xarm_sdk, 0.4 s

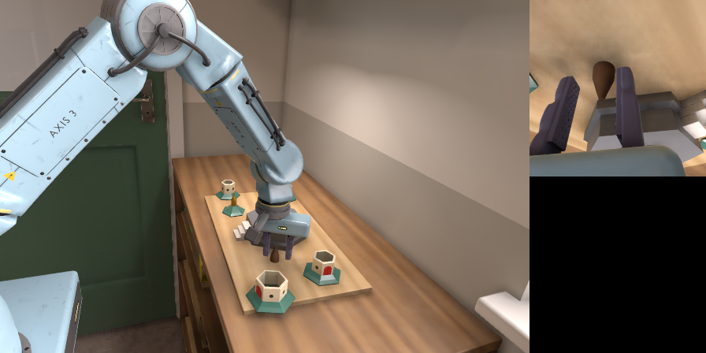R 559 120 37, -1 -1 -100, -87 50 1, 35. Camera 317 -457 464, 33 86 -39, 94 -34 6
arm.set_servo_cartesian([559.1, 119.8, 36.9, 179.6, -0.6, -120.0])
arm.set_gripper_position(413)

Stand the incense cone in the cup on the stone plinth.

arm.set_servo_cartesian([562.7, 120.8, 30.6, 179.6, -0.6, -120.0])
arm.set_gripper_position(127)
